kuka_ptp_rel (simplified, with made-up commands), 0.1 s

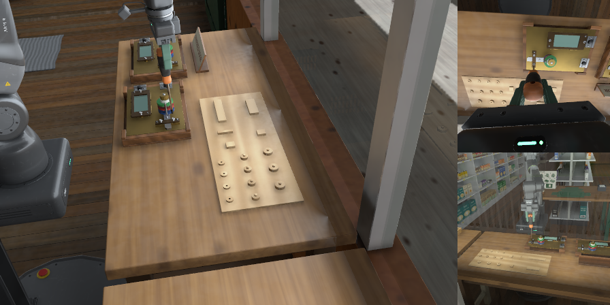R joints -23 21 90 0 70 -164, 478 108 222, 0 0 -100, -12 99 0, 31. Torso joints 503. Base. Camera 480 -1080 815, 10 79 -61, 99 -16 -4

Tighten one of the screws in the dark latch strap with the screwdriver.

PTP_REL {A1 -0.11, A2 0.02, A3 0.07, A4 -0.26, A5 -0.06, A6 -0.03}
GRIP(0.0)
